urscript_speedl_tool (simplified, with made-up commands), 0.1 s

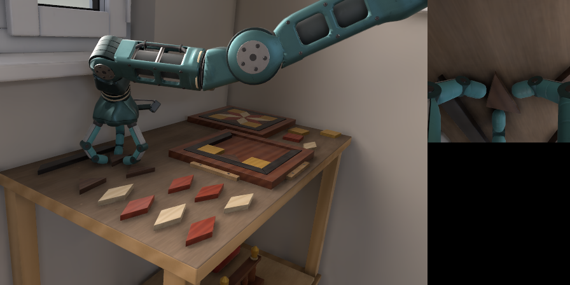R -190 310 772, 0 100 1, 11 1 -99, 39, tips 0 -27 136, 24 14 136, -24 14 136. Base. Camera 308, 3 30 95, 100 -8 0

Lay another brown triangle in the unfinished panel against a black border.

speedl(in_tool([0.000, 0.000, 0.000, 0.00, 0.00, 0.00]), a=5)
rq_move(199)
set_thumb([0.000, 0.056, 0.000])
set_index([-0.049, -0.034, 0.001])
set_middle([0.051, -0.035, -0.002])
set_base([0.000, 0.000, 0.00])
